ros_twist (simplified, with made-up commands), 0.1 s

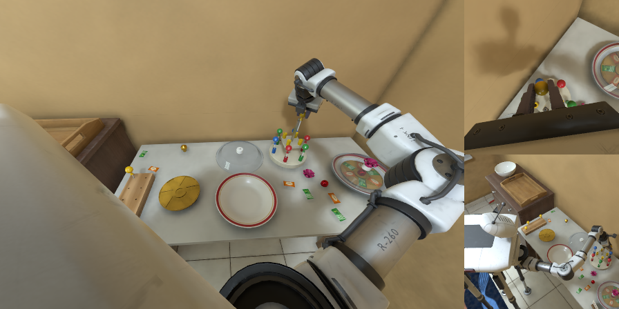R 902 127 999, 55 -3 -83, -6 -100 0, 25. Base. Head 34 44. Camera 238 46 1332, 60 40 -69, 56 -83 0

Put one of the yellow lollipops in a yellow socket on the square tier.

twist: {linear: {x: 0.003, y: -0.001, z: -0.009}, angular: {x: 0.00, y: 0.00, z: 0.00}}
gripper: {position: 0.020}
cmd_vel: {linear: {x: 0.000, y: 0.000}, angular: {z: 0.00}}
head: {pan: 0.00, tilt: 0.00}
